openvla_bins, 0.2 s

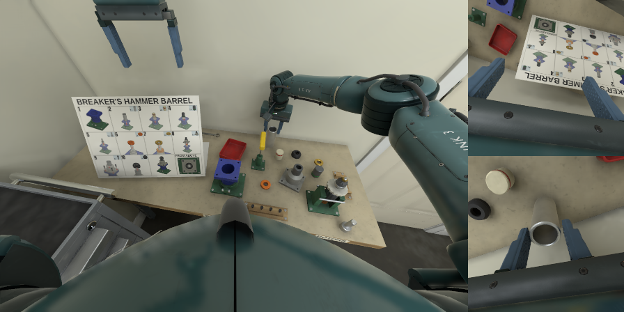R 163 -114 682, 5 57 82, -94 -25 23, 45. L -182 -213 357, 0 64 77, -100 0 0, 110. Base. Head 0 50. Camera 543, 0 -64 -77

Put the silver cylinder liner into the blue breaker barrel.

128 128 128 128 128 128 12 128 128 128 128 128 128 255 128 128 128 128 128
